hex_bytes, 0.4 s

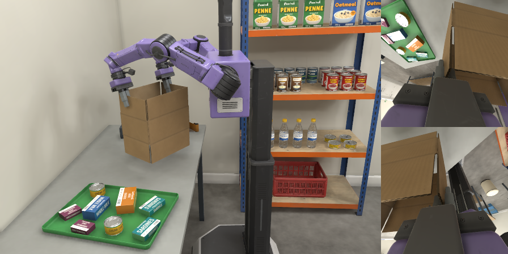R -130 426 1717, 23 95 -22, 66 1 75, 7. L -318 426 1504, 26 93 -24, 67 1 75, 7. Base. Camera 777, -2 35 94, 100 4 0

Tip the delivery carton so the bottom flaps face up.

8018008008017F07FFFFF7FF8077FF800800800FFF800800800
